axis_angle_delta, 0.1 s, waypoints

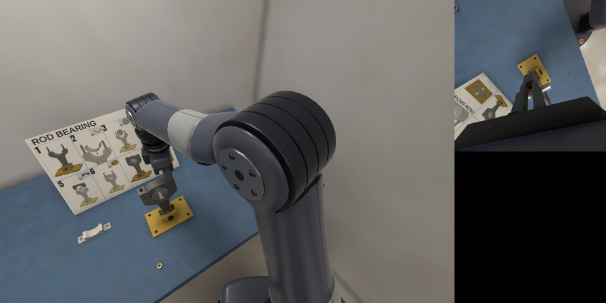R 388 349 215, 0 -1 -100, -94 -35 1, 12. Base. Head 2 45. Camera 22 158 692, 70 3 -71, 4 -100 0

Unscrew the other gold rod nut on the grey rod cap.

position: 0.0 0.0 0.0; rotation: 0.01 0.02 1.00 50.2; gripper: 0.6
base: 0.1 0.1 0.0
head: 0.7 0.0
